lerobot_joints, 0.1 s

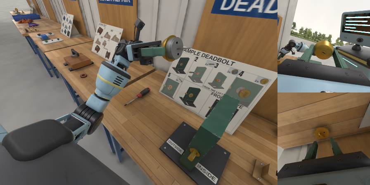R joints 90 31 -44 60 -137 86 -150, 711 -375 89, 39 -11 -92, 27 96 0, 42. L joints 71 20 -9 93 -45 80 -40, 475 132 380, -30 -90 31, -94 34 9, 62. Torso joints 433. Base. Camera 172 44 492, 65 39 -65, 52 -86 0
{"right_j1.pos": 90.4, "right_j2.pos": 31.5, "right_j3.pos": -44.3, "right_j4.pos": 60.1, "right_j5.pos": -137.0, "right_j6.pos": 85.5, "right_j7.pos": -150.4, "right_grip.pos": 38, "left_j1.pos": 70.7, "left_j2.pos": 20.0, "left_j3.pos": -9.2, "left_j4.pos": 92.6, "left_j5.pos": -44.6, "left_j6.pos": 80.4, "left_j7.pos": -39.9, "left_grip.pos": 57, "t1.pos": 433.2, "forward.pos": 0.0, "left.pos": 0.0, "turn_left.pos": 0.0}

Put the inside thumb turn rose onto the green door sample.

{"right_j1.pos": 89.7, "right_j2.pos": 31.3, "right_j3.pos": -44.3, "right_j4.pos": 59.1, "right_j5.pos": -137.4, "right_j6.pos": 84.0, "right_j7.pos": -149.8, "right_grip.pos": 38, "left_j1.pos": 70.7, "left_j2.pos": 19.9, "left_j3.pos": -9.2, "left_j4.pos": 92.7, "left_j5.pos": -44.6, "left_j6.pos": 80.2, "left_j7.pos": -39.9, "left_grip.pos": 48, "t1.pos": 433.3, "forward.pos": -0.1, "left.pos": 0.0, "turn_left.pos": 0.0}
